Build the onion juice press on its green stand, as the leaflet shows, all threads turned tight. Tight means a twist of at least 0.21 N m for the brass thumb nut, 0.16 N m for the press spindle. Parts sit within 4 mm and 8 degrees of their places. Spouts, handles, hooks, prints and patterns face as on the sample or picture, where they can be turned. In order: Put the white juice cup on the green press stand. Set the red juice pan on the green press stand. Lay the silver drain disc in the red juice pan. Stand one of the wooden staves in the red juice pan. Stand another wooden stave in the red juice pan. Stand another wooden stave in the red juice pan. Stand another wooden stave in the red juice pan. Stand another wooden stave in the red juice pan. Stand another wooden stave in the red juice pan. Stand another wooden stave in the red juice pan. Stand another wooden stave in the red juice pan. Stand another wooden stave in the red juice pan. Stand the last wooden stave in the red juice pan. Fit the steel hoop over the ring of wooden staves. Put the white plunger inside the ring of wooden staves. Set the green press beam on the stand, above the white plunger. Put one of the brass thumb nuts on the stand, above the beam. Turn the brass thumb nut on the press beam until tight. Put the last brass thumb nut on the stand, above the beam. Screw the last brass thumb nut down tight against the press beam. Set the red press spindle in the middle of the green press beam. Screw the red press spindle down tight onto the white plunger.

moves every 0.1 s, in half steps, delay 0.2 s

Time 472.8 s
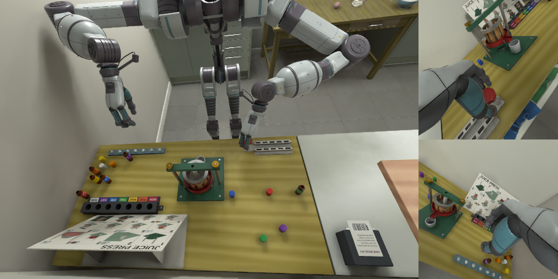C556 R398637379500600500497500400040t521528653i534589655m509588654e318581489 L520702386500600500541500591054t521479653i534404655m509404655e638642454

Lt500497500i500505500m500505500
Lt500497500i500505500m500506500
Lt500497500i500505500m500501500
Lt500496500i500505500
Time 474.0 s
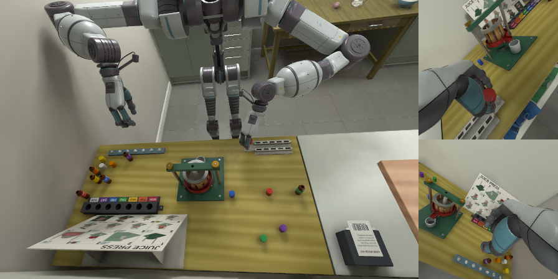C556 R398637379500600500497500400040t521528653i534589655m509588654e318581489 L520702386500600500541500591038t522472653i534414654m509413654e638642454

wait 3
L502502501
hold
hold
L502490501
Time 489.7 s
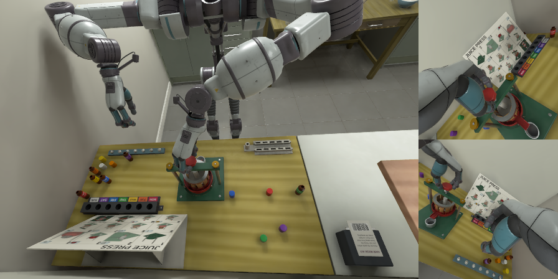C556 R398637379500600500497500400040t521528653i534589655m509588654e318582489 L459658337501600500561499579037t522470653i534413654m508413654e578569397

L501498502499556502500
L501498502502556501500
L502498501502556501500e519584493
L502498501499556502500e516614490
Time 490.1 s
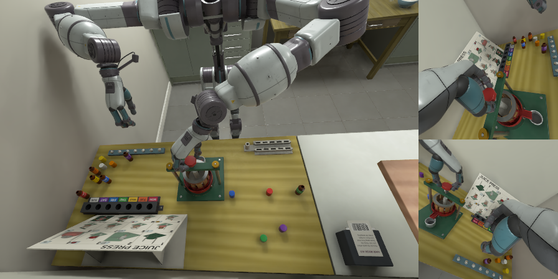C556 R398637379500600500497500400040t521528653i534589655m509588654e318582489 L459658337500600500588500548037t522470653i534413654m508412654e582576397

L504498501499556502500t501483496i498510498m501510497e503618490
L504498501502558501500t500494499i499504499m500504499
L504498501500558500500t500501500i500499500m499500500
L502498501500538500500m500500499
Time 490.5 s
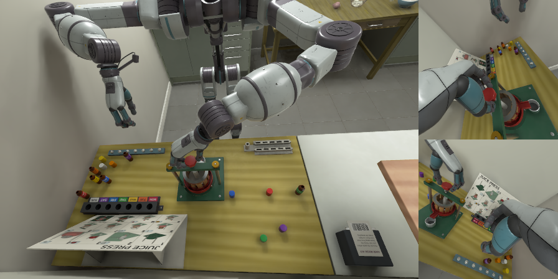C556 R398637379500600500497500400040t521528653i534589655m509588654e318582489 L459658337499600500599500512038t521470653i534412655m508412655e582598395

L502500501500510500500t500501500
L502500501501478498500t500501500i500499500m500499500
L501500502501454498500t500503500i500498500m500498500
L501500502500442500500t500506500i500494500m500494500
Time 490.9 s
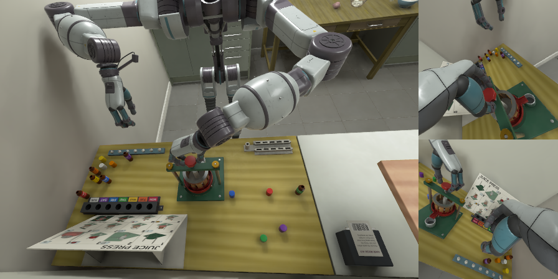C556 R398637379500600500497500400040t521528653i534589655m509588654e318582489 L459658337500600500600500507042t521472653i535410655m508409655e580600395

L501500502499438502500t500509500i499492500m501491500e526444512
L499498502499436502500i499494500
L498496501499436502500m501498500e509462505
L497502503500436500500e502512499
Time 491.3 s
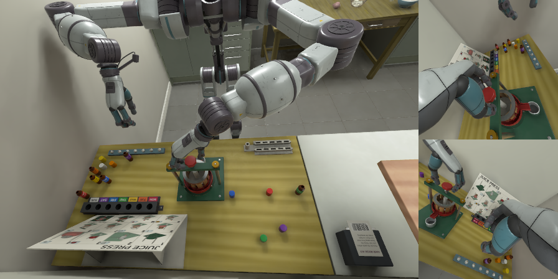C556 R398637379500600500497500400040t521528653i534589655m509588654e318581489 L459658337500600500589500545058t521480653i534403655m509401655e585589397

L498504501500436500500e497548495
L499498498500432500500m500501500
L498498499500422500500
L496498501498414499500
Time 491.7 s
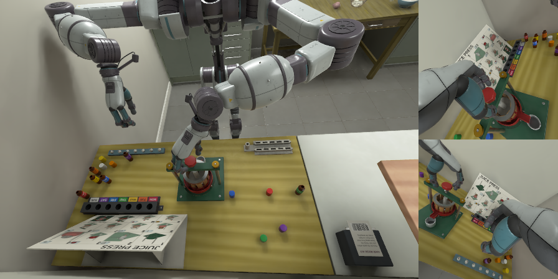C556 R398637379500600500497500400040t521528653i534589655m509588654e318582489 L459658338499600502552499585059t521482653i534402655m509402655e584594396

L494500500499406498500
L494500500501400498500e409492475
L494500498501398498500
L497500497499396496500e389502479
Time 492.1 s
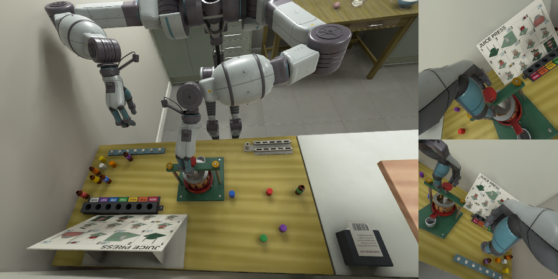C556 R398637380500600500497500400040t521528653i534589655m509588654e318582489 L459658338498600501494499600059t521482653i534402655m509402655e571594392

L498504499501396496500e384490484
L496500501501396496500t500498500i500502500m500502500e380444491
L496498501501396496500t500495500i500505500m500505500e377412500
L498498499502400494500i500505500m500505500e380410510
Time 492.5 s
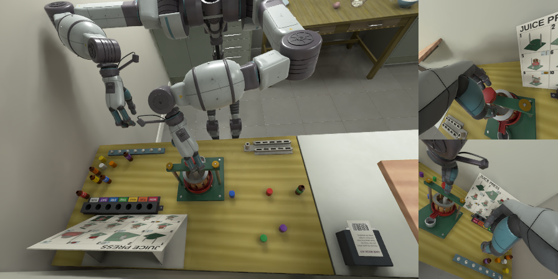C556 R398637379500600500497500400040t521528653i534589655m509588654e318581489 L458658337497600501427498568059t521482653i534402655m509403655e549590388

L501496498501414496500t500496500i500505500m500505500e399430515
L501496498501432498500t500497500i500505500m500505500e430472510
L501496498501460498500t500497500i500506500m500505500
Lt500497500i500501500m500500499
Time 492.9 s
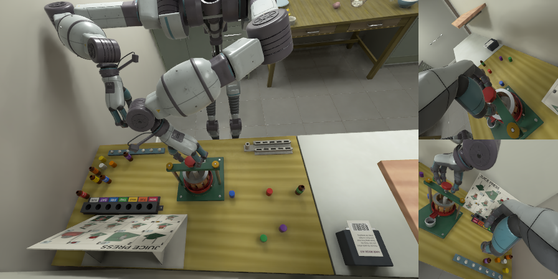C556 R398637379500600500497500400040t521528653i534589655m509588654e318581489 L458658337499600499401499511047t522477653i534409655m509409655e529576391

Lt500496501m500499500
Lt500496500
Lt500496500
L500500500t500496499i500504499m500502499
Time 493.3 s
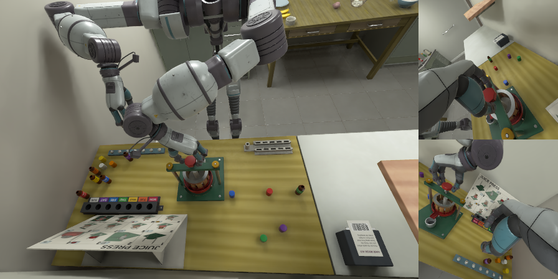C556 R398637379500600500497500400040t521528653i534589655m509588654e318581489 L458658337500600500400500505043t522473654i534409655m509409655e527577391

L500500500500514500500t500488497i499509498m500506498
L502500501500538500500t501480495i499513497m500510497
L501498502500564500500t501479494i499513497m500511497e545466503
L501498502499586502500t502479495
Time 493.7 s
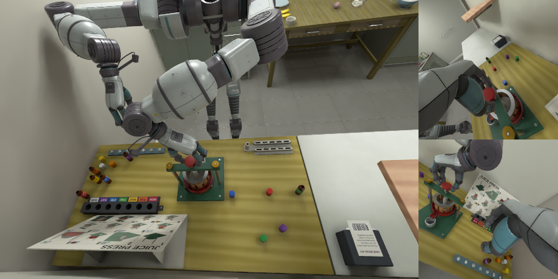C556 R398637379500600500497500400040t521528653i534589655m509588654e318582489 L458658337500600500402500518039t522470653i534411654m509411654e529576390

L499498502499600502500e582458506
L501496502498604501500
L501498502498604501500e599472511
L501496502499602502500
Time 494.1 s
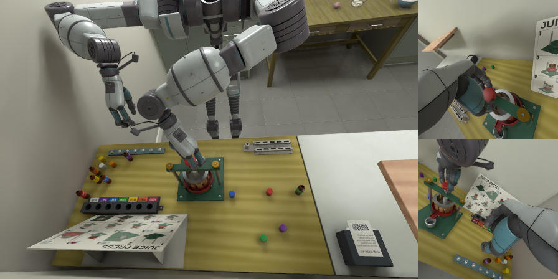C556 R398637379500600500497500400040t521528653i534589655m509588654e318582489 L458658337500600500444500583038t522469653i534411654m509411654e545568392

L501496502499602502500e608496516
L502496501499602504500
L502496501499598504500e594510520
L502496501499588504500e571504520
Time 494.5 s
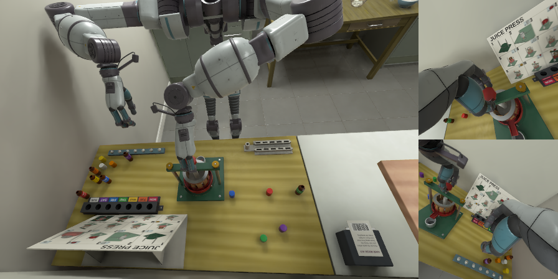C556 R398637379500600500497500400040t521528653i534589655m509588654e318582489 L459658337501600500507500600038t522469653i535411654m509411654e567567395

L499496502501578502500e552498516
L499496502501568502500
L500496500501560502500e532518505
L500496500501556504500
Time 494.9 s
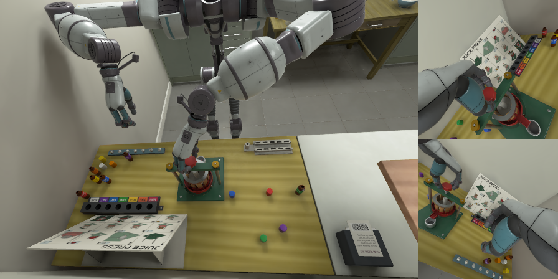C556 R398637379500600500497500400040t521528653i534589655m509588654e318582489 L459658337501600500562499579038t521469653i535411654m509410654e578568398

L500496500501554502500
L500496500501556502500e523586492
L500496500499556502500e520618489
L502496501500558500500e507626490
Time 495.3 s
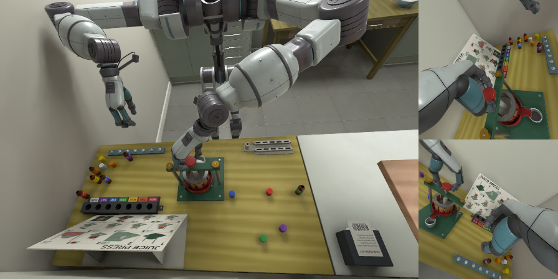C556 R398637379500600500497500400040t521528653i534589655m509588654e318582489 L459658337500600500588500547038t521469653i534412654m509411654e583579397

L502498501500558500500t502489498i499506499m500505499e486606490
L502498501500560500500t500501500i500501500m500501500
L501498502500548500500i500499500m500499500
Lt499501500
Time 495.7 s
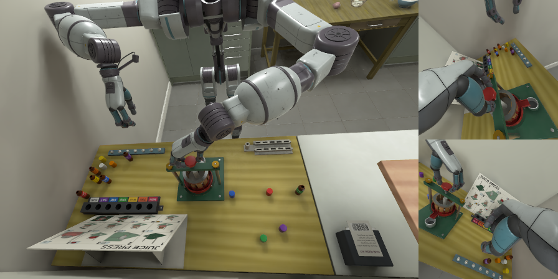C556 R398637379500600500497500400040t521528653i534589655m509588654e318581489 L459658337499600500600501500040t522471653i535410654m509410655e581600395

L502500501502492501500i500499500m500499500
L500500500500462500500t500501500i500499500
L501500502501444498500t500505500i500495500m500495500e531454509
L499498502500438500500t500510500i499491500m500491499
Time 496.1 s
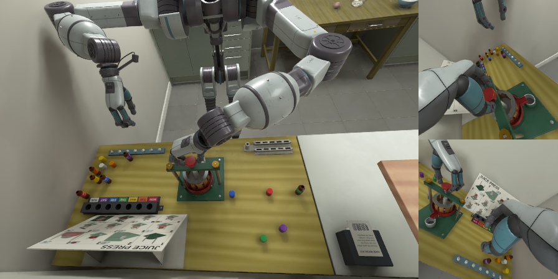C556 R398637379500600500497500400040t521528653i534589655m509588654e318581489 L459658337500600500599500513043t521472653i535409654m509408655e581601395

L498500501499438502500m500492499
L498500501499438502500i499497500m500497500
L499500502500436500500m500501500e505488504
L499500502500436500500i500501500m500502500e498510499
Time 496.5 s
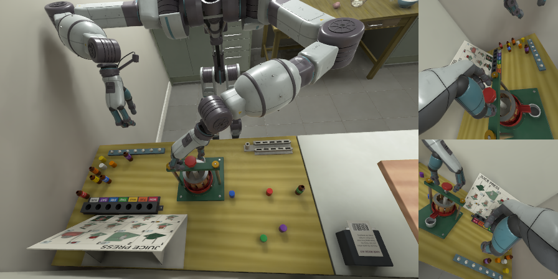C556 R398637379500600500497500400040t521528653i534589655m509588654e318582489 L459658337499600501583500556060t521481653i534401654m509400654e586590397

L499502502500434500500
L498498501498428499500
L496500501499422498500
L494500500501414498500e437488479
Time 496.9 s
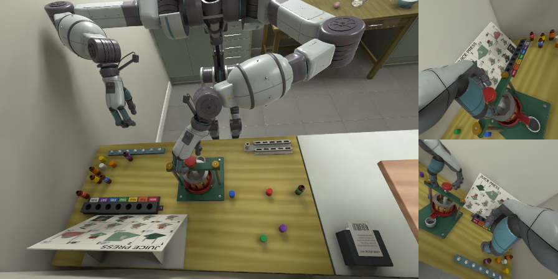C556 R398637379500600500497500400040t521528653i534589655m509588654e318581489 L459658338499600501551500586059t521481653i534402654m509402654e583591396

L494500500501404498500
L496500499499398498500e403490475
L496500499499396496500
L497500497499396496500e387506480
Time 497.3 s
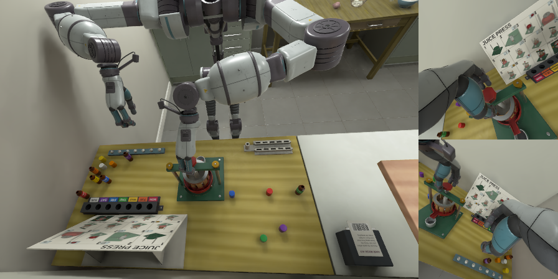C556 R398637379500600500497500400040t521528653i534589655m509588654e318582489 L458658338498600501485499599059t521482653i534402654m509402654e568589391

L496502499501396496500e387500487
L498502499501396496500t500497500i500503500m500503500e383460494
L498500499501396496500t500495500i500505500m500505500e379424505
L498498499501406496500i500505500e388420512
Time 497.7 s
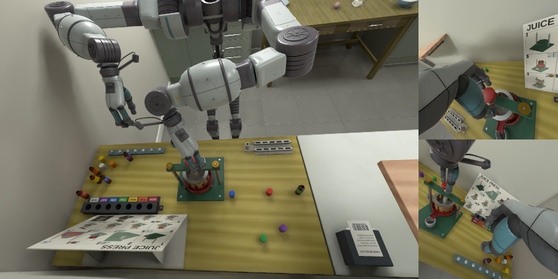C556 R398637379500600500497500400040t521528653i534589655m509588654e318582489 L458659337498600500421498561058t521481653i534403654m509402654e546587388

L498494499501422496500t500496500i500505500m500504500e412452513
L500498500502448499500t500496500i500505500m500504500
L502498499502476499500i500505500m500504500
Lt500496500i500499500m500504500
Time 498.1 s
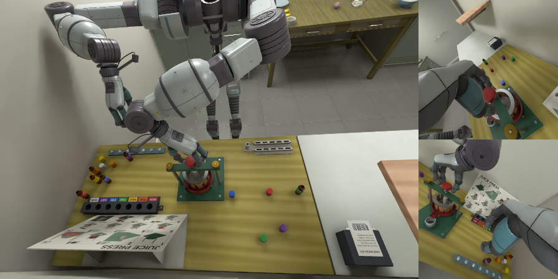C556 R398637380500600500497500400040t521528653i534589655m509588654e318582489 L458658337499600500400499508047t521476653i534408655m509408654e529578390

Lt500496500i500498500m500499500
Lt500501500i500501500m500499500
Lt501493498i499506499m500503499
Lt501484496i499510498m500509498
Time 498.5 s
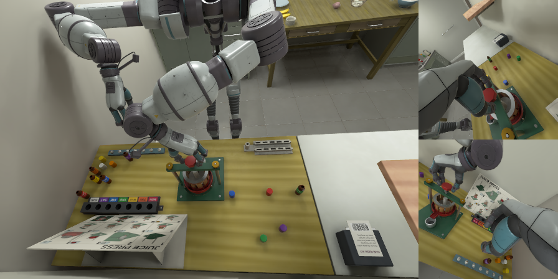C556 R398637379500600500497500400040t521528653i534589655m509588654e318582489 L458658337500600500400499506043t521473653i534410655m509410654e528578390

L498500499t502478495i499513498m500511497
L498500499
Lt502479495m500510497
Li498512497
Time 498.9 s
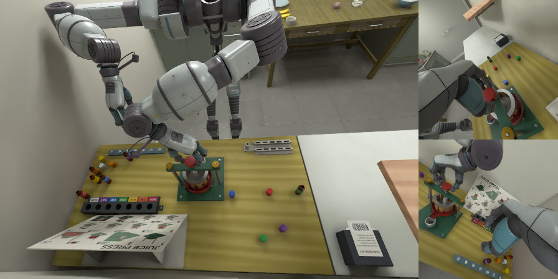C556 R398637379500600500497500400040t521528653i534589655m509588654e318582489 L458658337500600500400500506038t521470653i534412655m509412654e527578390

hold
L498500499500504500500t502481495
L498500499500526500500t502479495e514482502
L498500501499552502500
L498500501498576501500t502480495
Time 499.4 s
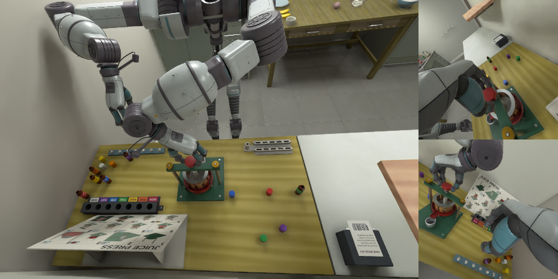C556 R398637379500600500497500400040t521528653i534589655m509588654e318582489 L458658337500600501401500513038t521470652i534411654m509412654e528577390

L499500502498594501500e572458505
L499500502500604500500
L498500501500604500500e595470510
L498498501499604502500
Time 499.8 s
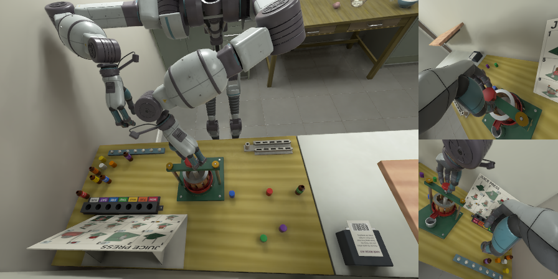C556 R398637379500600500497500400040t521528653i534589655m509588654e318582489 L458658337501600501436500577038t521470652i534411654m509412654e543569391

L499498502499604504500e608490516
L499498502499602504500
L499498502499600502500e599510518
L499498502499592502500e585512517
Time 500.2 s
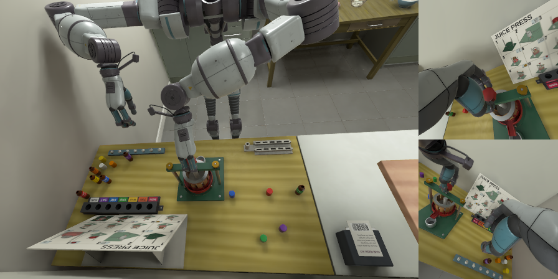C556 R398637379500600500497500400040t521528653i534589655m509588654e318581489 L459658337501600500507500600038t520469652i534411654m509411654e564567394

L499498502499582504500e560500516
L499498502501574504500
L499498502501566502500e533510508
L498498501499558502500
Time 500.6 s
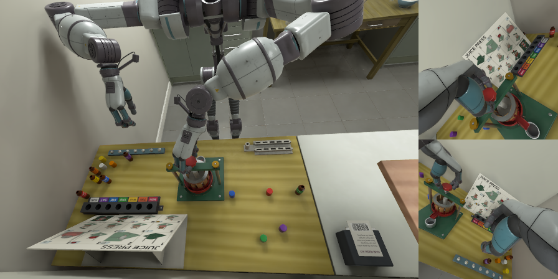C556 R398637379500600500497500400040t521528653i534589655m509588654e318582489 L459659337500600500562500579038t520470652i534411654m509411654e577568398

L498498501499554502500
L498498501501556502500t505480496m499511497e523570494
L499498502502556501500e524604490
L499498502500556500500e514624490
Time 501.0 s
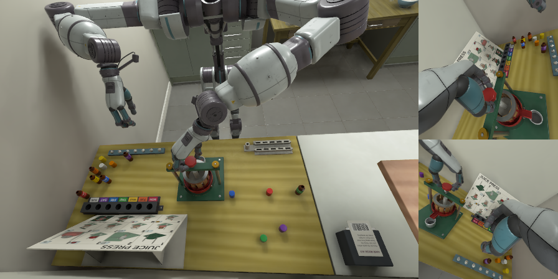C556 R398637379500600500497500400040t521528653i534589655m509588654e318582489 L459659337500600500586500551038t520470653i534412654m509412654e582576397

L499500502500558500500t502484496i499509498m500508497e497622489
L501500502502560501500t500495499i500503500m500502499
L501500502502556501500t499500500i500499500m500499500
L499500502502536501500t499501500
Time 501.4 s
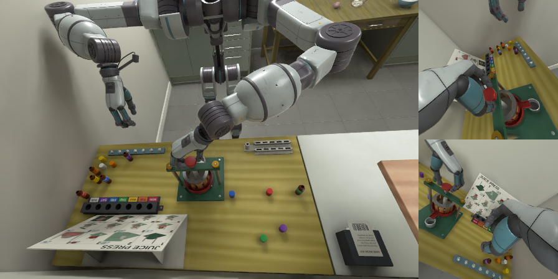C556 R398637379500600500497500400040t521528653i534589655m509588654e318582489 L459658337499600500599501511038t522470653i534411655m508412654e582599395

L499502502501508498500t500501500i500499500m500499500
L501502502501476498500i500499500
L501500502500452500500t500502500i500497500m500497500
L501500502500440500500t500508500i500494500m501493500e532452512
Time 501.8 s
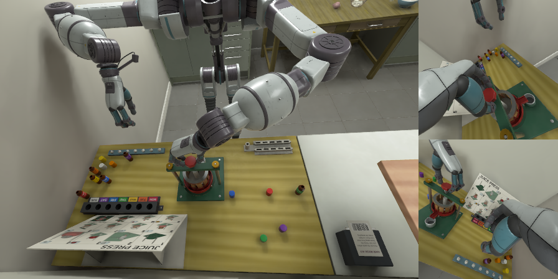C556 R398637379500600500497500400040t521528653i534589655m509588654e318582489 L459658337500600500600500503042t521473653i534410655m508410654e580601395

L499498502500438500500t500509500i500492500m501490500
L498498501499438502500i500495500m501494500
L498502501499438502500m501499500e509472505
L499500502500436500500e504506501
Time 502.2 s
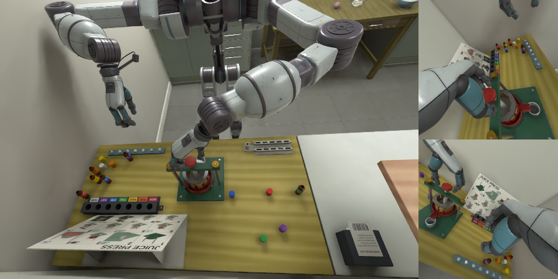C556 R398637379500600500497500400040t521528653i534589655m509588654e318582489 L459658337500600500586500551059t521481653i534402655m509401654e585591397

L499500502500434500500m500501500
L498500499500430500500
L496500499500424500500
L496500501498418499500
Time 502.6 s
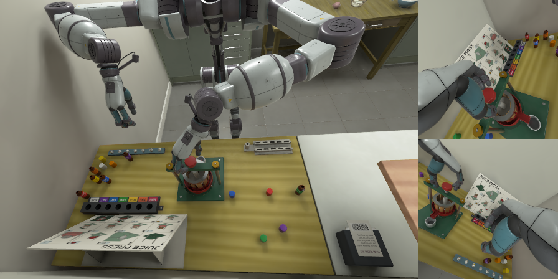C556 R398637379500600500497500400040t521528653i534589655m509588654e318582489 L459658338499600501551499586059t521482653i534402655m509402654e584591396

L496500501499410498500e427486478
L496500499501400498500
L496500499501396496500e394494476
L496502499501396496500
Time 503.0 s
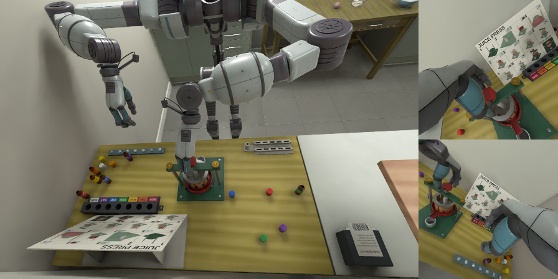C556 R398637379500600500497500400040t521528653i534589655m509588654e318581489 L458658338498600501494499600059t521482653i534402655m509402654e571590392

L497500497499396496500e388508483
L498504499501396496500t500498500i500502500m500502500e384480490
L498502501503396497500t500495500i500505500m500505500e381438499
L498494499501400496500i500505500m500505500e382416510
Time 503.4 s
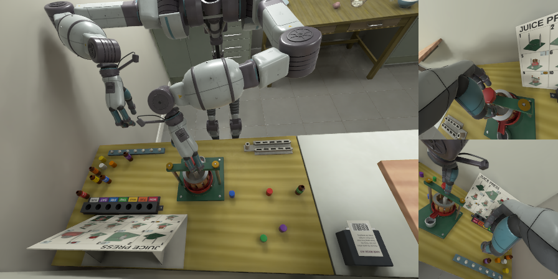C556 R398637379500600501497501400040t521528653i534589655m509588654e318582489 L458659337498600500427498568058t521482653i534403655m509403654e548590388

L500496500502414494500t500496500i500505500m500505500e398434513
L501496498501432496500t500496500i500505500m500505500e428472510
L501498498502462499500t500496500i499500500m500505500
L501500498502486501500t500496500i500499500m500499500
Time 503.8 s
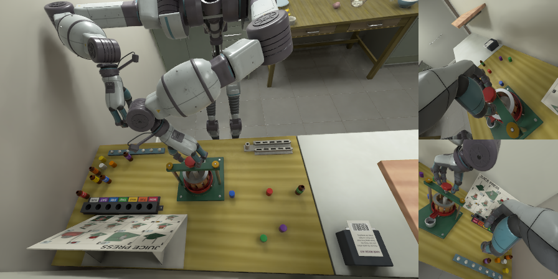C556 R398637380500600500497500400040t521528653i534589655m509588654e318582489 L458659337499600500401499511047t521476653i534408655m509409655e529578390

Lt500496500i500499500m500499500
Lt500496500
L498498501501506498500t500496500
L499500502501526498500t500493499i500504500m500505499
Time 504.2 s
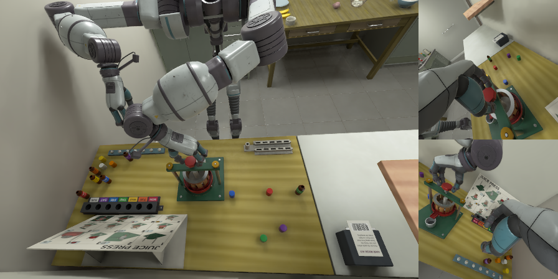C556 R398637379500600500497500400040t521528653i534589655m509588654e318582489 L458659337499600500400499505043t522472653i534408655m509408655e527578390

L499500502498552499500t501486496i499509498m500509497
L502500501498576501500t501480494i499513497m500513496e556460502
L502498501499594502500
L499496502499602502500t502480495e588462508
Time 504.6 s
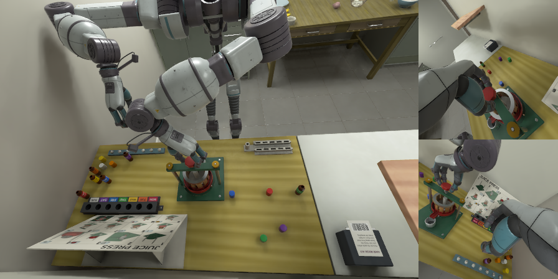C556 R398637379500600500497500400040t521528653i534589655m509588654e318582489 L458659337500600500408500539038t521469652i534410654m509410654e534574391

L499496502499604502500t502479495
L499496502498604501500e602478514
L500496500499602502500
L500496500499602502500e605500517
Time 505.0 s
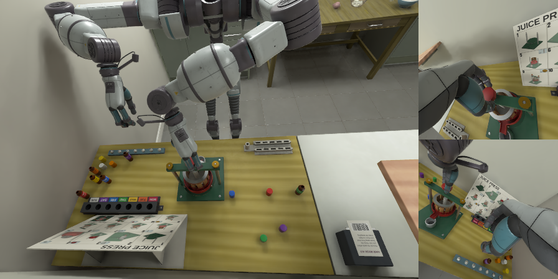C556 R398637379500600500497500400040t521528653i534589655m509588654e318582489 L458659337501600500461500592038t521468653i534410654m509410654e553567393

L500496500499602504500e601506518
L500496500499592504500
L500496500499582504500e560502516
L498496501499574502500
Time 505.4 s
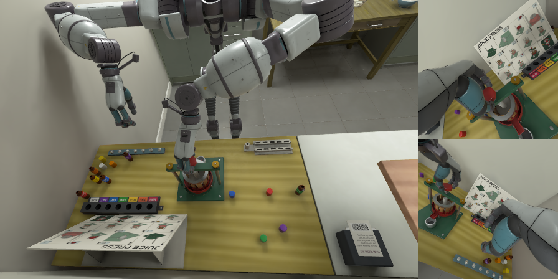C556 R398637379500600500497500400040t521528653i534589655m509588654e318582489 L459659338501600500532500595038t521469653i534411654m509410654e573569396

L498496501499564502500e531506509
L498496499501556502500
L498496499501554502500t504479494
L498496501499554502500e525564495
